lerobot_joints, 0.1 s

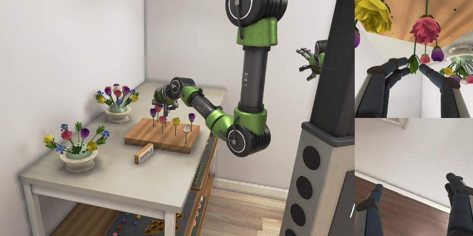R joints 17 -6 138 -13 -92 -19, 536 -381 1162, 94 -25 -22, 29 31 90, 126, tips 0 -75 146, 12 74 147, -12 74 147. L joints 17 -11 118 -13 -48 -103, 559 318 1000, 73 -26 -63, 33 94 -1, 20, tips 0 19 145, 12 -21 147, -12 -15 146. Torso joints 708. Base. Camera -649 676 1471, 87 -30 -39, -31 -95 3
{"right_j1.pos": 17.1, "right_j2.pos": -6.0, "right_j3.pos": 138.2, "right_j4.pos": -12.5, "right_j5.pos": -92.2, "right_j6.pos": -19.4, "right_grip.pos": 100, "right_thumb_x.pos": 0.0, "right_thumb_y.pos": -74.9, "right_thumb_z.pos": 145.6, "right_index_x.pos": 11.5, "right_index_y.pos": 73.7, "right_index_z.pos": 146.7, "right_middle_x.pos": -11.5, "right_middle_y.pos": 73.7, "right_middle_z.pos": 146.7, "left_j1.pos": 16.8, "left_j2.pos": -11.0, "left_j3.pos": 118.4, "left_j4.pos": -13.0, "left_j5.pos": -47.7, "left_j6.pos": -102.9, "left_grip.pos": 16, "left_thumb_x.pos": 0.0, "left_thumb_y.pos": 19.5, "left_thumb_z.pos": 145.0, "left_index_x.pos": 11.5, "left_index_y.pos": -20.7, "left_index_z.pos": 146.5, "left_middle_x.pos": -11.5, "left_middle_y.pos": -14.6, "left_middle_z.pos": 146.4, "t1.pos": 708.0, "forward.pos": 0.0, "left.pos": 0.0, "turn_left.pos": 0.0}

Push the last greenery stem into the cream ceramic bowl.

{"right_j1.pos": 17.1, "right_j2.pos": -6.0, "right_j3.pos": 138.2, "right_j4.pos": -12.6, "right_j5.pos": -92.2, "right_j6.pos": -19.4, "right_grip.pos": 100, "right_thumb_x.pos": 0.0, "right_thumb_y.pos": -74.8, "right_thumb_z.pos": 145.6, "right_index_x.pos": 11.5, "right_index_y.pos": 73.6, "right_index_z.pos": 146.8, "right_middle_x.pos": -11.5, "right_middle_y.pos": 73.6, "right_middle_z.pos": 146.8, "left_j1.pos": 21.5, "left_j2.pos": -9.1, "left_j3.pos": 120.5, "left_j4.pos": -8.2, "left_j5.pos": -53.2, "left_j6.pos": -107.9, "left_grip.pos": 4, "left_thumb_x.pos": 0.0, "left_thumb_y.pos": 16.4, "left_thumb_z.pos": 144.0, "left_index_x.pos": 11.5, "left_index_y.pos": -17.0, "left_index_z.pos": 145.5, "left_middle_x.pos": -11.5, "left_middle_y.pos": -11.2, "left_middle_z.pos": 145.5, "t1.pos": 708.0, "forward.pos": 0.0, "left.pos": 0.1, "turn_left.pos": 0.0}
